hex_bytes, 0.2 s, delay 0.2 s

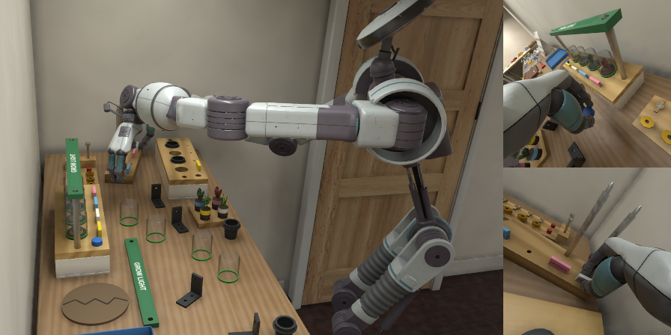R -384 813 2039, -21 98 -1, -97 -21 -7, 5, tips 21 45 153, 34 69 155, 9 71 154. L -360 756 1614, -1 100 0, 6 0 100, 18, tips 22 -38 153, 34 -77 154, 9 -76 154. Base. Camera 1732, 4 39 92, 100 -9 0

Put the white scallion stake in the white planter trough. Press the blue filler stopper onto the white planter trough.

800800800800800800FFF80080080080080080080080080067793A80D8028099C6F92800800800800800800800800800800800800
